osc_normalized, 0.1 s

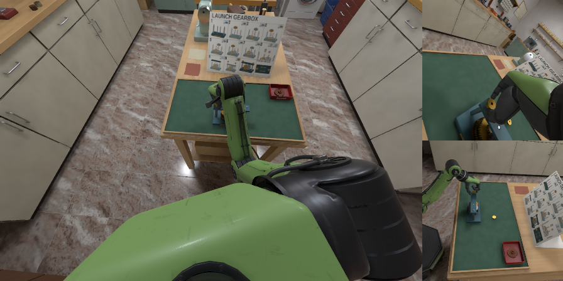R 536 -172 127, 4 -13 -99, 99 14 3, 18, tips 15 24 124, 15 70 126, 7 43 72, -10 40 64. Base. Camera 110 -18 639, 43 -13 -89, -29 -96 0

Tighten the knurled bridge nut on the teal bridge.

[-0.003, -0.001, -0.003, -0.191, -0.036, 0.261, 0.78, 0.000, 0.017, 0.000, 0.001, -0.021, 0.000, 0.000, 0.000, 0.000, 0.000, 0.001, 0.007, 0.000, 0.000, 0.000]
